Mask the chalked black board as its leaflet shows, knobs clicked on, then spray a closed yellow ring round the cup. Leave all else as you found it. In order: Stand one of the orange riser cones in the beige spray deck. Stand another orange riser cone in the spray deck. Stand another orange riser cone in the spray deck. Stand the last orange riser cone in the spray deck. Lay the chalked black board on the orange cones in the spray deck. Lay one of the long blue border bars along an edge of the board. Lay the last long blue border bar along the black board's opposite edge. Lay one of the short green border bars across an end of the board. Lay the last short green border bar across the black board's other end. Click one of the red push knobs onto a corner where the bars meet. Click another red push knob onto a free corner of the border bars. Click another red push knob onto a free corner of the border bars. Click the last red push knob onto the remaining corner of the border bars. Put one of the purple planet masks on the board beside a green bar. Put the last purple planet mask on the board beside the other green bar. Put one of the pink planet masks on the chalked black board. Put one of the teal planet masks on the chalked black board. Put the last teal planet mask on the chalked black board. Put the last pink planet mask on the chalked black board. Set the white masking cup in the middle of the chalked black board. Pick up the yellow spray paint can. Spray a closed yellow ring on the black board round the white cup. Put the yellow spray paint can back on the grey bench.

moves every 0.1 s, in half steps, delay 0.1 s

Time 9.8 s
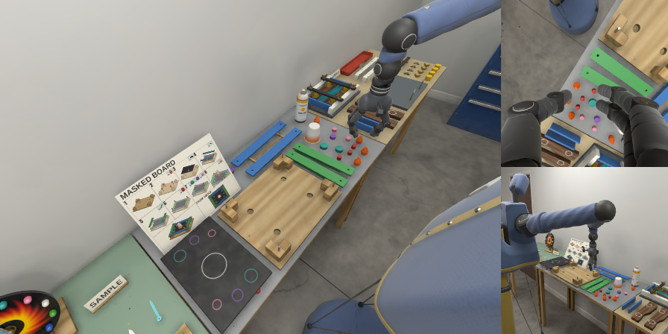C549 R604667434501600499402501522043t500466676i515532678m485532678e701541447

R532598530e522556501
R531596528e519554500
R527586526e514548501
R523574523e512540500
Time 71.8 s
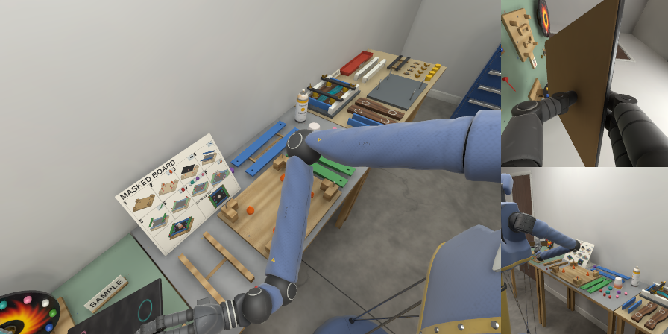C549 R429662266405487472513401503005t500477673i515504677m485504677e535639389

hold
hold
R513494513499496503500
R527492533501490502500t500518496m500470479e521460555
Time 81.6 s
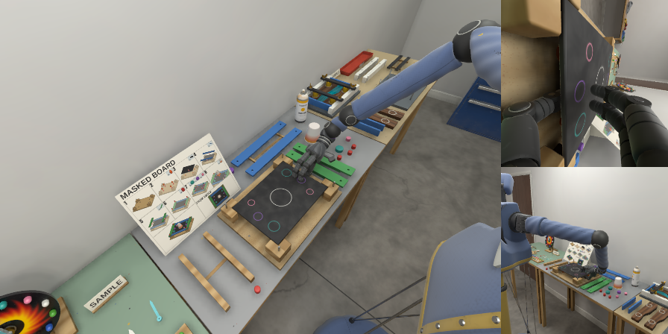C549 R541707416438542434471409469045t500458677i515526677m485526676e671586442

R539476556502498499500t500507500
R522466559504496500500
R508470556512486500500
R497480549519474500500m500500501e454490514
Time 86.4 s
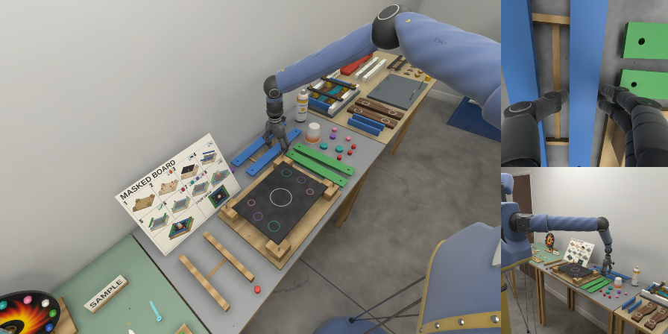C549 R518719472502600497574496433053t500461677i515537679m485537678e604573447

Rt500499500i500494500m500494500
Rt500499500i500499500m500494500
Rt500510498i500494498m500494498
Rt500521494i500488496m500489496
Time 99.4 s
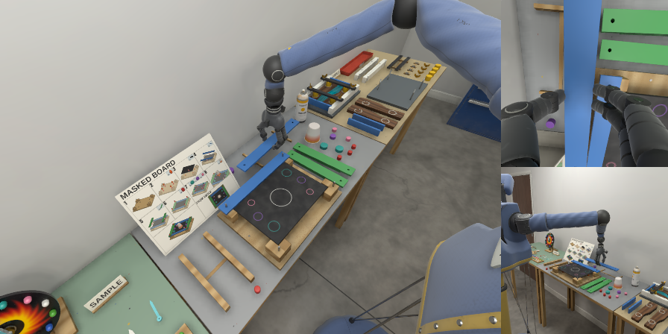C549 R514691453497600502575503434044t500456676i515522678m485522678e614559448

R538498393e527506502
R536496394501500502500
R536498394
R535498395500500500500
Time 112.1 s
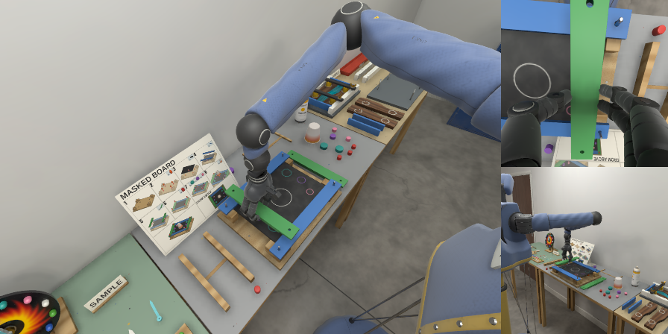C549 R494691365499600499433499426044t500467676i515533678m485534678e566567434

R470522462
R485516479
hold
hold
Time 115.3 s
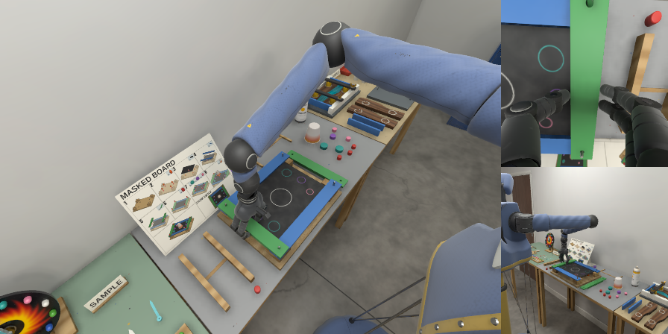C549 R486703357498600500431499428051t500463677i515537678m485537678e555576428

Rm500501500
hold
R501496497
R501482497
R503464498e509478506
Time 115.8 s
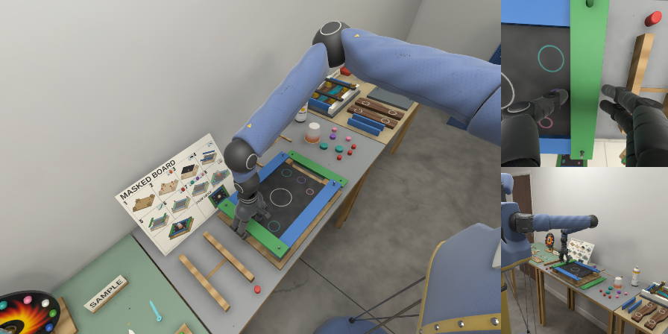C549 R486703357498600500431499428058t500459677i515539678m485539678e555576428

R511450507
R521446520
R539460542e560474534
R559480563e581484542
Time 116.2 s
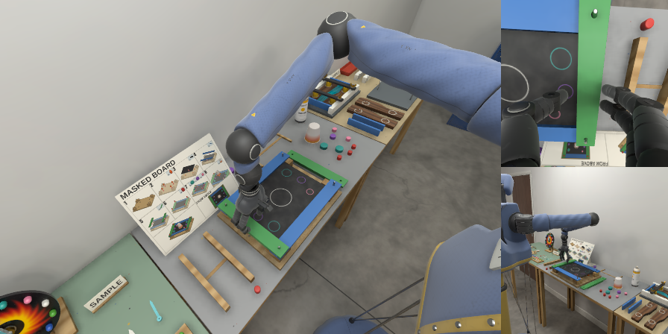C549 R489694359498600500431499428058t500459677i515539678m485539678e559570430

R569492573e595492545
R572498576499500498500e600500542
R571496574e603500538
R571498574e605498535
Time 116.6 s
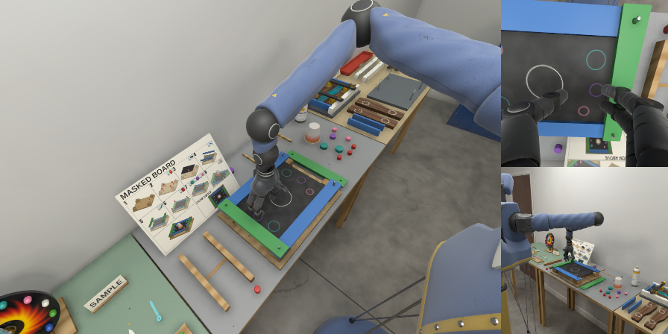C549 R501692372498600500431498428058t500459677i515539678m485539678e579567440

R571496574e604496529
R572498573501498497500e607500526
R572498573e609502523
R572496576e608502517
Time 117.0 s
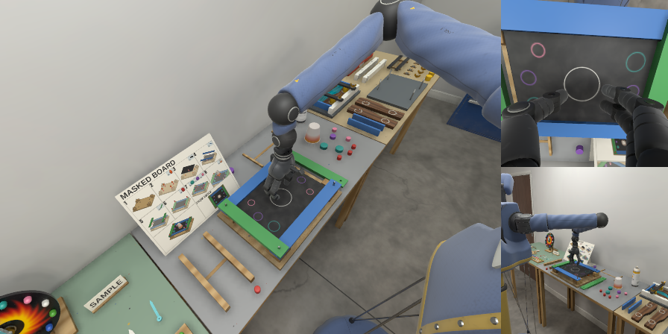C549 R518692391498600499432498427058t500459677i515539678m485539678e602566446

R571496574e608504512
R571498574e605504507
R571498574e602504502
R572498576e602504499
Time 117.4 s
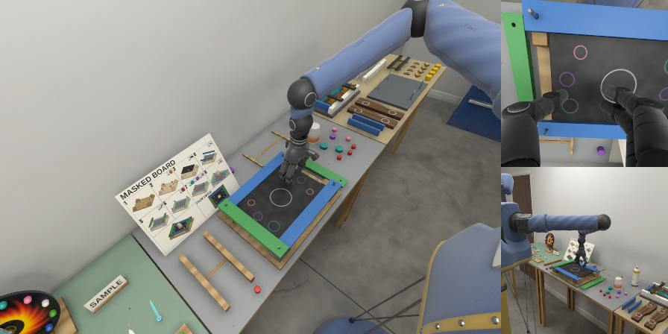C549 R532692406498600499432498427058t500459677i515539678m485539678e625566449

R572502573501500497500e596506496
R572508573e586510492
R567526569e581522491
R561534566e567516490
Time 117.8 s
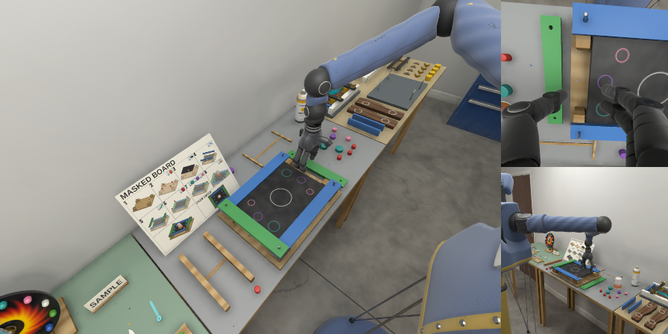C549 R550693425499600499432499427058t500459677i515539678m485539678e647568448

R554546554
R542546542
R528540527
R519528516
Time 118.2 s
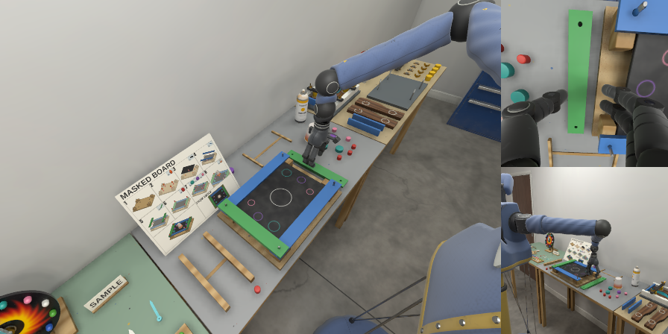C549 R561703438499600499432499427058t500459677i515539678m485539678e658571446

R509512506
R504502500
R502496496500498500500
hold
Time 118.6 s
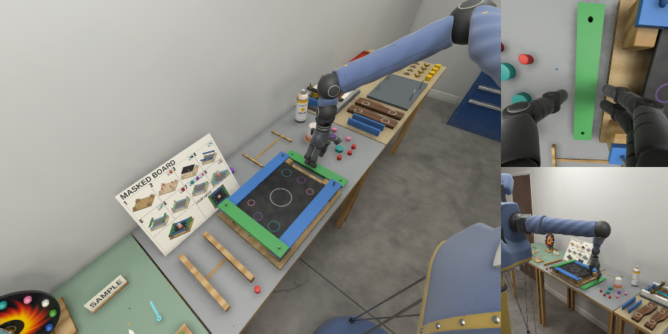C549 R564707441499600499432499427058t500459677i515539678m485539678e660573446

hold
R500518496
R499538494499500503500
R499542494
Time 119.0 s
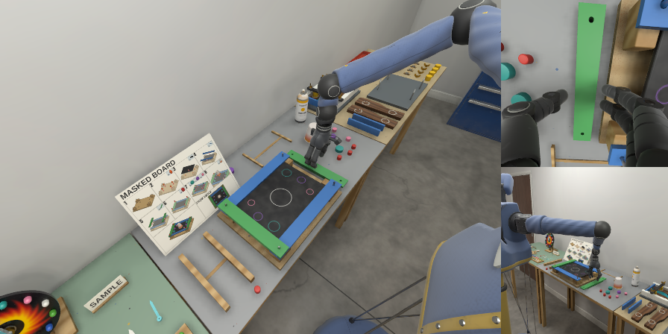C549 R564709440499600499432499426058t500459677i515539678m485539678e659574446

R502536496
R505520501e496506500
R510506505e504496500
R510498508e511496498
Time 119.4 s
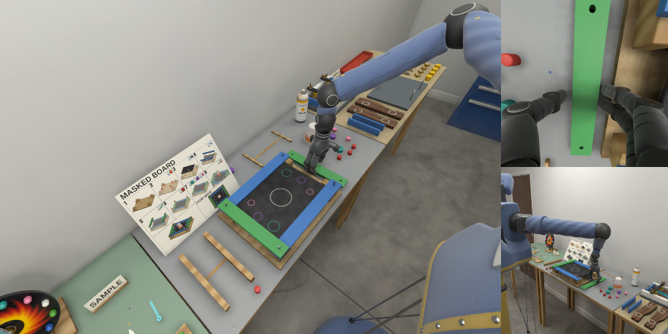C549 R564717440499600498432498426058t500459677i515539678m485539678e657576446

R509500506e506502499
R504504500e500504500
R500508496e494506501
R499508494e494506501
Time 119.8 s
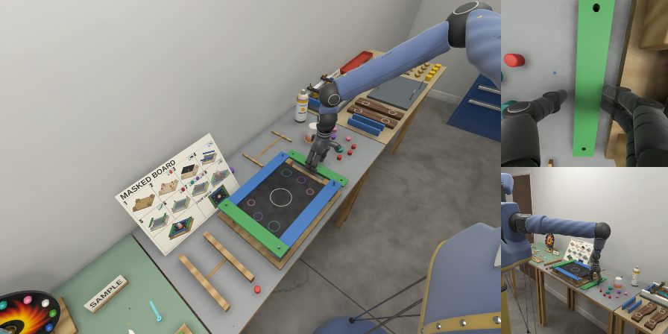C549 R565718442498600498432497426058t500459677i515540678m485540678e659576446

R497506495e494506501
hold
R501498497
hold
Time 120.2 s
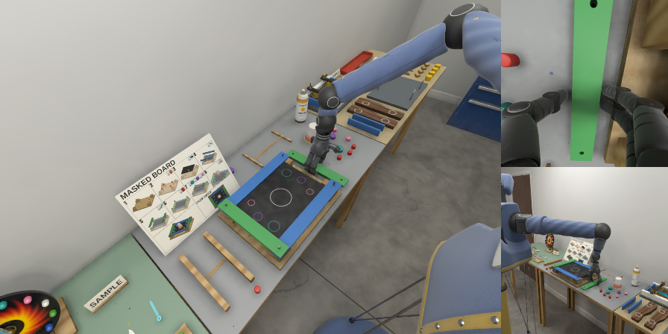C549 R565720441498600498432498426058t500459677i515540678m485540678e657576446

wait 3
R501496497
hold
hold
Rt500504500i500496500m500496500
Rt500505500i500495500m500495500
Rt500505500i500495500m500495500
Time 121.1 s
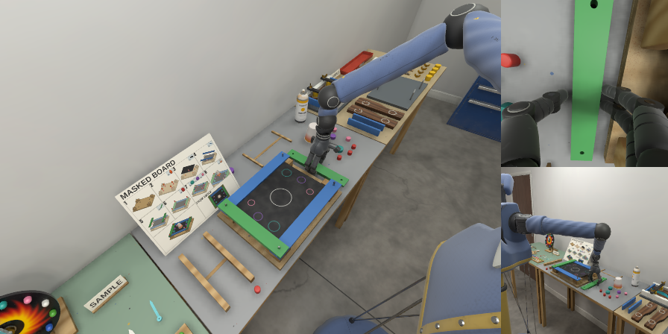C549 R565720442498600498432498426057t500460677i515539678m485539678e658576446

Rt500505500i500501500m500500499
Rt500505500i500502500m500502500
Rt500501500i500499500m500499500
R501496497t500508498i500491499m500491499
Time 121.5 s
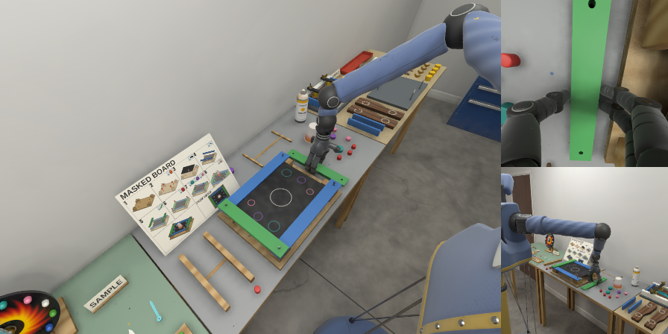C549 R565720442498600498432498426049t500466677i515537678m485537678e658576446

Rt500517495i500484497m500484497
R501494497t500524492i500480495m500480495
R501478497i500482495m500482495
R498458497t500525492i500480495m500480495
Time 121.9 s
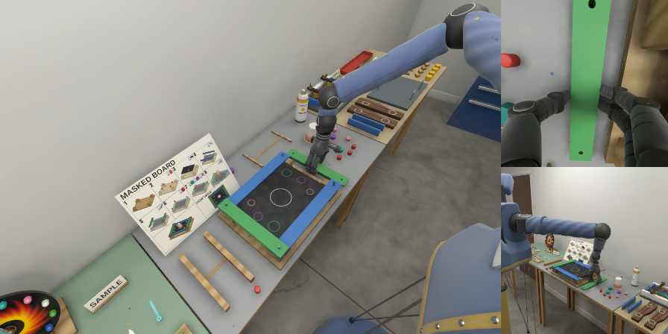C549 R565720442498600498432498426045t500467676i515534678m485534678e658576446

R495436491
R489418486
R484408482
R480406475e502472499
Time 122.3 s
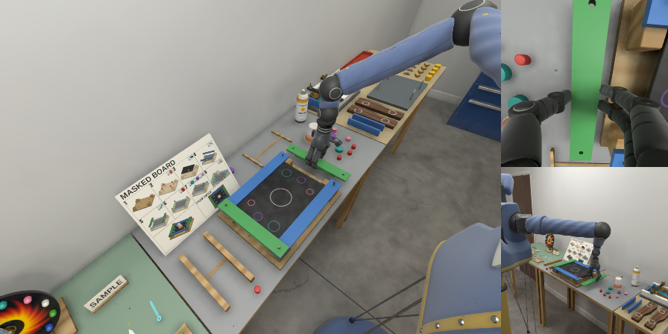C549 R564708440498600499432498426044t500468676i515534678m485534678e662573446

R465422461e477474505
R451446446e450480509
R448482440e435488512
R451504446e433498510
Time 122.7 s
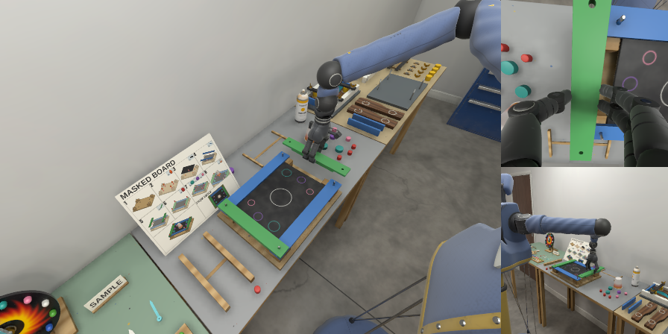C549 R557692433498600499432498426044t500468676i515534678m485534678e657568446

R466518460
R482518474500500500500
R494510487
hold
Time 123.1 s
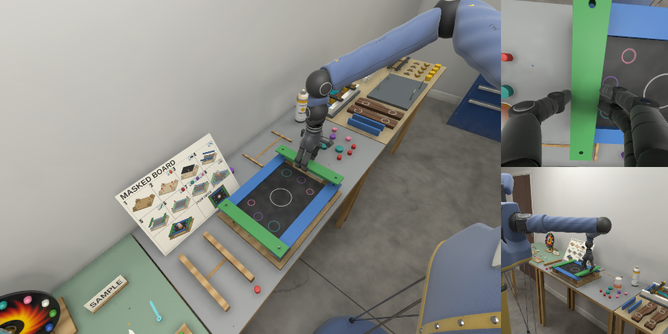C549 R549696424499600499432498426044t500468676i515534678m485534678e646568448

hold
hold
R501502497
R501510497
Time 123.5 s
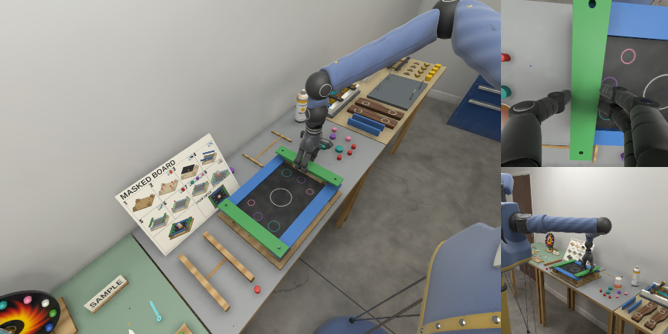C549 R549696424499600499432498426044t500468676i515534678m485534678e645569448

R502516496
R502518496
R500518496
R500516496
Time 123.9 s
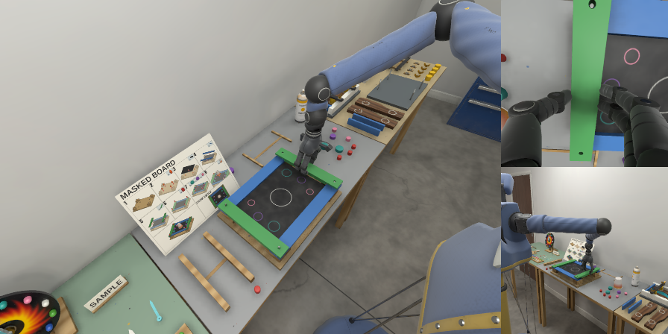C549 R549700424499600499432498426044t500468676i515534678m485534678e644570448

R501510497
hold
hold
hold
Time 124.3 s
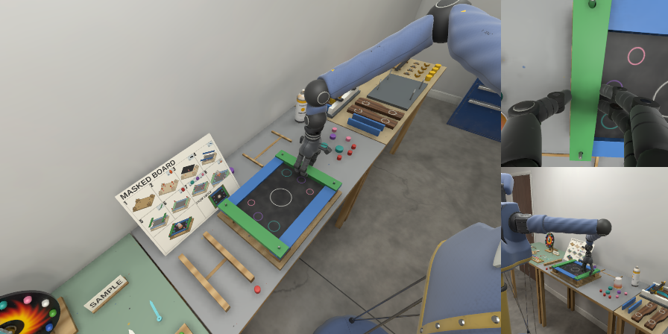C549 R549703424499600499432498426044t500467676i515534678m485534678e644572448

R501496497t500519494i500485496m500485496
Rt500506498i500495499m500495499
Rt500499500i500501500m500501500
Rt500498500i500502500m500502500
Rt500497500i500503500m500503500
Rt500497500i500504500m500504500
Rt500497500
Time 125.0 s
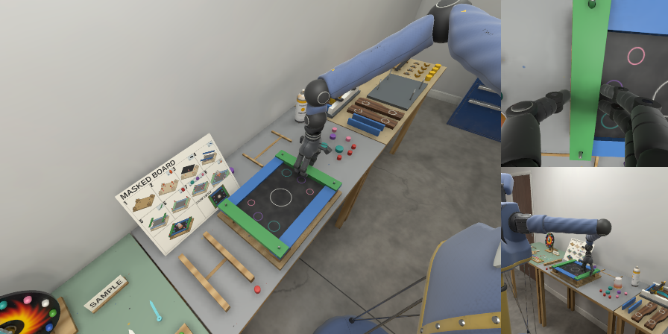C549 R549703424499600499432498426049t500464677i515536678m485536678e644572448

Rt500497500i500501500m500502500
R501494497
R501480497
R503464498
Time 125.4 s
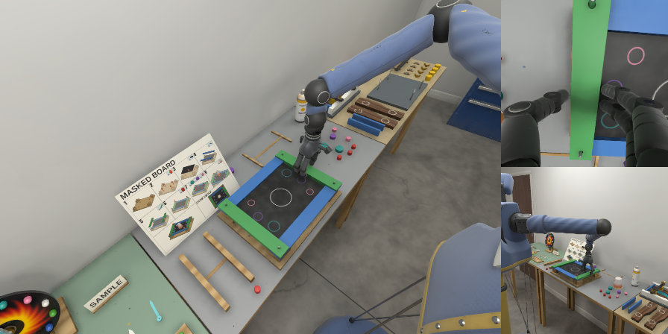C549 R549702424499600499432498426055t500461677i515539678m485539678e644572448

R514450503
R526446512500502500500e543484493
R552460532500506500500e567488487
R575480546501510497500e587500485
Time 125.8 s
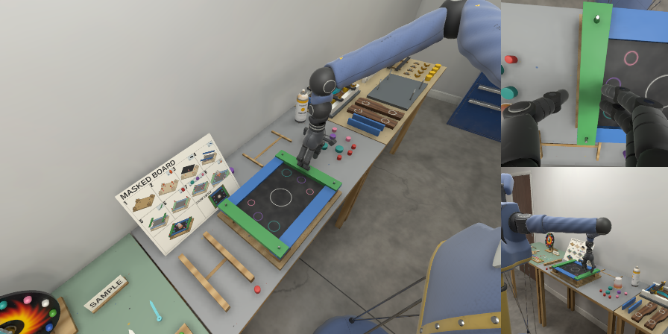C549 R553693427498600499432498427056t500461676i515538678m485539678e650568448

R589492554501512497500e597514479
R590498556502512499500e597510474
R588502557502512499500
R586504553502512499500
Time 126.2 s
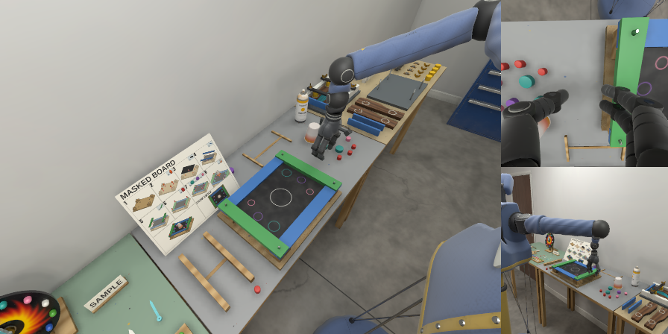C549 R572692439499600499425498433056t500460676i515538678m485539678e671570443

R585520552501510497500
R579534550501508497500
R568544543
R555544532502502499500
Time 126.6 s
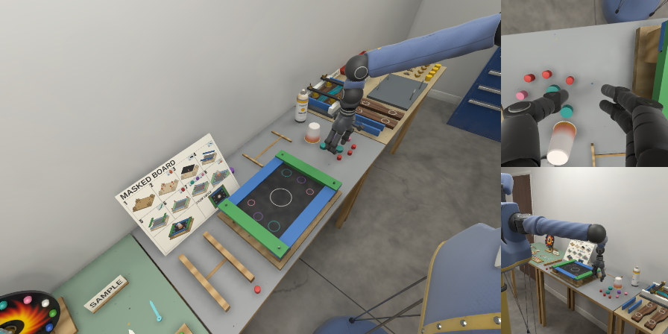C549 R590698451500600499421499439056t500460676i515538678m485539678e687574437

R536538520
R523528512
R512514504
hold
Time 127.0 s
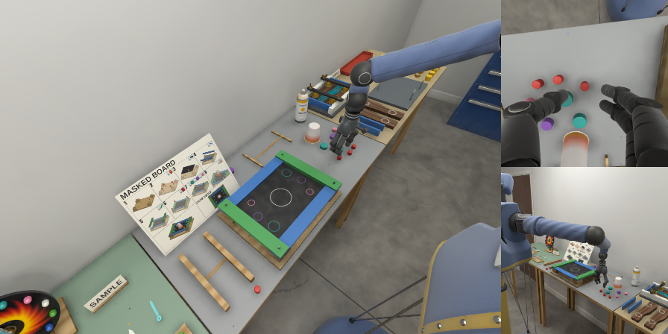C549 R597706456500600499421500439056t500460676i515538678m485539678e692576435

hold
hold
hold
R499512498501502502500t500504500i500495500m500495500
R499530498t500512500i500488500m500488500
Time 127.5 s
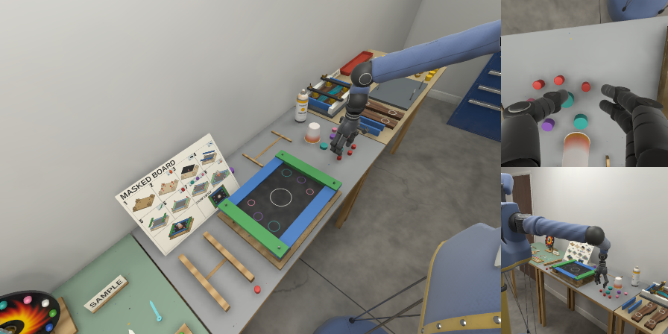C549 R597706456500600499421500439056t500460676i515538678m485539678e692576434

R501544497t500512500i500488500m500488500
R500548496t500504499i500496499m500497499
R501542497t500514496i500488497m500488497
R501530497t500504499i500496499m500496499
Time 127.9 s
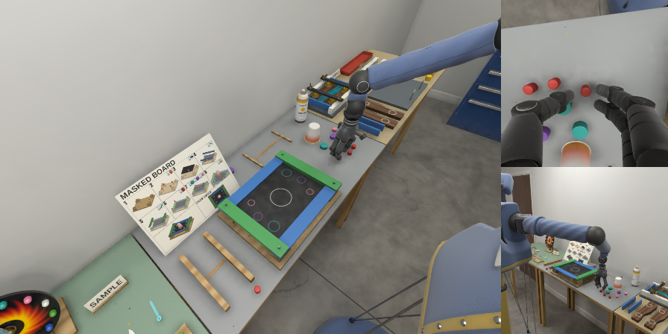C549 R597715456500600500420499440034t500471676i515528678m485528678e689577436

R500514496t500514496i500489497m500489497
Rt500496502i500503501m500503501
Ri500504502m500503502
Rt500492503
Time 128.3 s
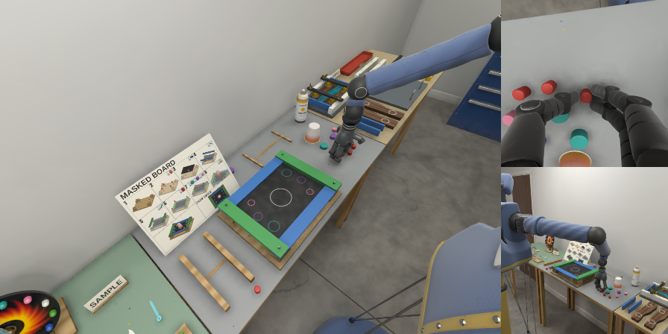C549 R597720456499600500420499440016t500481674i515520676m485521676e687577437

R501496497t500501501i500498501m500498501
Ri500495500m500495500
Rt500504500m500495500
Rt500504500i500495500m500495500
